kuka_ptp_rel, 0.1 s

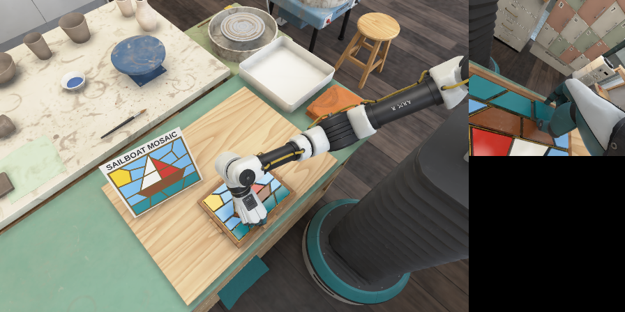R joints 33 30 62 63 -99 -89, 482 -371 51, 0 2 -100, 16 99 2, 20, tips 15 22 124, 14 68 126, 7 45 63, -10 43 56, -22 42 51. Torso joints 460. Base. Camera 701 -212 924, -32 -37 -87, -74 68 -1

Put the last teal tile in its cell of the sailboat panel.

PTP_REL {A1 0.02, A2 0.05, A3 -0.02, A4 0.04, A5 -0.03, A6 -0.01}
GRIP(22.6)
SET_thumb({thumb_x -0.5, thumb_y -2.2, thumb_z 0.1})
SET_index({index_x -0.1, index_y 3.0, index_z -0.2})
